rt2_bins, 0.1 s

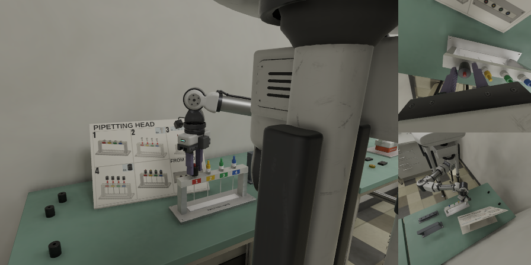R 626 -53 152, 0 0 -100, 37 -93 0, 35. Base. Camera 11 322 449, 82 -52 -24, -54 -84 1

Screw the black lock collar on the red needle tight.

0 128 128 128 128 128 128 216 128 128 128
